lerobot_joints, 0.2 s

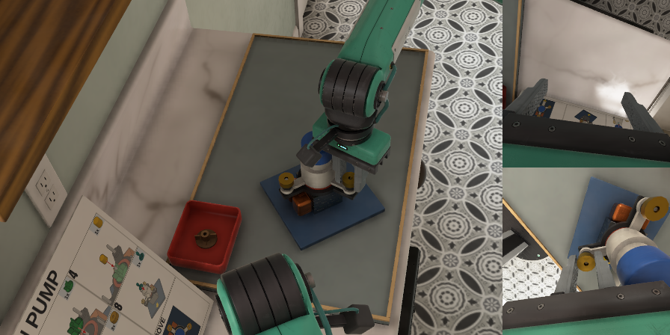R joints 91 48 -91 119 -89 89 11, 497 -190 111, 0 0 -100, 87 -50 0, 25. L joints 93 41 -78 103 -85 103 -117, 573 185 209, 0 0 -100, 0 100 0, 110. Torso joints 682. Base. Camera 495 464 980, 15 -61 -78, -99 -11 -10
{"right_j1.pos": 91.3, "right_j2.pos": 47.9, "right_j3.pos": -91.2, "right_j4.pos": 118.8, "right_j5.pos": -89.3, "right_j6.pos": 89.4, "right_j7.pos": 10.8, "right_grip.pos": 22, "left_j1.pos": 92.6, "left_j2.pos": 40.6, "left_j3.pos": -78.2, "left_j4.pos": 102.6, "left_j5.pos": -85.1, "left_j6.pos": 102.7, "left_j7.pos": -117.3, "left_grip.pos": 100, "t1.pos": 682.2, "forward.pos": 0.0, "left.pos": 0.0, "turn_left.pos": 0.0}

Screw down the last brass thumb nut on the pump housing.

{"right_j1.pos": 90.7, "right_j2.pos": 47.8, "right_j3.pos": -90.6, "right_j4.pos": 118.8, "right_j5.pos": -89.5, "right_j6.pos": 89.6, "right_j7.pos": 38.9, "right_grip.pos": 0, "left_j1.pos": 92.6, "left_j2.pos": 40.6, "left_j3.pos": -78.2, "left_j4.pos": 102.6, "left_j5.pos": -85.2, "left_j6.pos": 102.7, "left_j7.pos": -117.3, "left_grip.pos": 100, "t1.pos": 682.9, "forward.pos": -0.1, "left.pos": 0.0, "turn_left.pos": 0.0}
